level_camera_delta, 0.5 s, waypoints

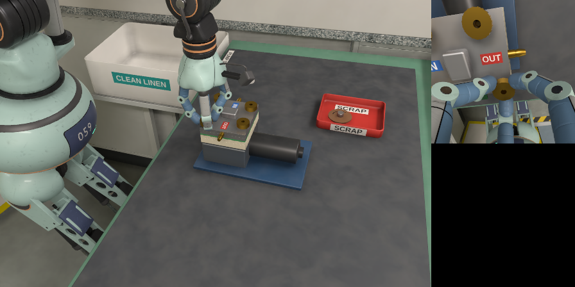R -46 472 620, 0 100 0, -84 0 -54, 19, tips 0 -17 146, 16 6 146, -13 12 146. Base. Camera 603, -4 66 75, 100 6 0

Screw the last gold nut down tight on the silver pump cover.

R500500500500510500484t500518491i472496485m517478485 B499500500
